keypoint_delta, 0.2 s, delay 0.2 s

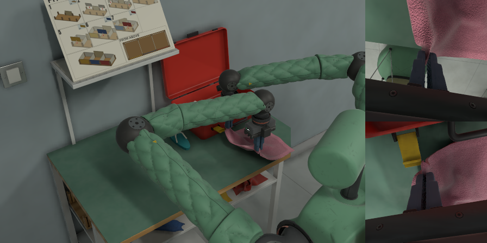R 153 1084 1488, 0 100 0, 80 0 60, 3. L 254 1087 1341, 0 100 0, 87 0 50, 6. Camera 1978, -2 58 81, 100 3 0

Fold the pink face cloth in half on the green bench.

R482438509502499502496499495 L496437483495500499505500501
